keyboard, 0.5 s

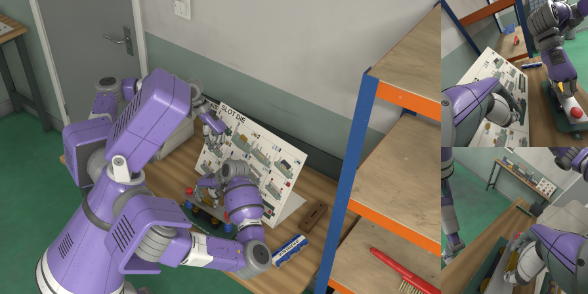R -51 1283 1145, 0 100 -2, -79 1 61, 43, tips 15 17 125, 24 75 126, 6 75 125, -10 43 56. L -40 1193 1323, -15 98 -15, -93 -9 36, 0, tips 15 -44 123, 24 -52 125, 6 -51 125, -10 -41 60. Base. Camera 1398, 0 67 74, 100 1 0

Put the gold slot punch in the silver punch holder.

R> f4 x13 thumb -2 -23 4 index 1 13 3 middle -1 10 3
